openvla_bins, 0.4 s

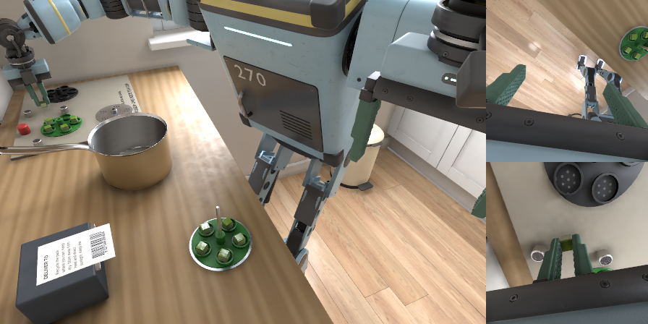R -647 -197 970, 1 76 65, 85 -34 39, 16. L 173 11 303, 1 77 64, -74 -42 52, 110. Base. Camera 506, -1 -77 -64

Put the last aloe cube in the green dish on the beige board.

173 135 98 128 128 128 35 128 128 128 128 128 128 255 128 128 128
